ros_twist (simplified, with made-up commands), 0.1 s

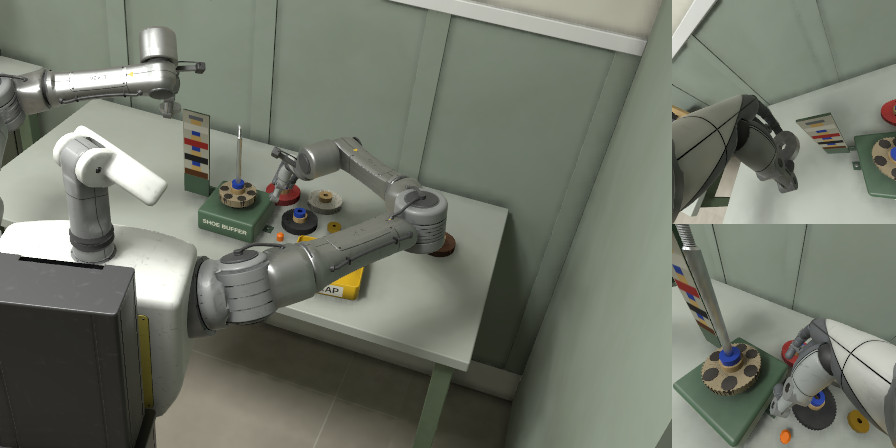R 693 -224 842, 1 46 -89, 100 -2 0, 28, tips 15 20 122, 17 82 123, 7 47 80, -11 44 71. L 704 27 1029, 0 0 -100, -98 -20 0, 26, tips 15 -20 122, 17 -78 124, 7 -49 68, -11 -47 60. Base. Camera -850 -347 1929, 80 -2 -60, 5 -99 10

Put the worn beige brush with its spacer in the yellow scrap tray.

right_twist: {linear: {x: -0.015, y: 0.187, z: 0.016}, angular: {x: -0.04, y: -0.01, z: 0.28}}
right_gripper: {position: 0.029}
right_thumb: {thumb_x: 0.000, thumb_y: 0.000, thumb_z: 0.000}
right_index: {index_x: 0.000, index_y: 0.000, index_z: 0.000}
right_middle: {middle_x: 0.000, middle_y: 0.000, middle_z: 0.000}
right_ring: {ring_x: 0.000, ring_y: 0.000, ring_z: 0.000}
left_twist: {linear: {x: 0.000, y: 0.000, z: 0.000}, angular: {x: 0.00, y: 0.00, z: 0.00}}
left_gripper: {position: 0.012}
left_thumb: {thumb_x: 0.000, thumb_y: 0.000, thumb_z: 0.000}
left_index: {index_x: 0.000, index_y: 0.000, index_z: 0.000}
left_middle: {middle_x: 0.000, middle_y: 0.000, middle_z: 0.000}
left_ring: {ring_x: 0.000, ring_y: 0.000, ring_z: 0.000}
cmd_vel: {linear: {x: 0.000, y: 0.000}, angular: {z: 0.00}}
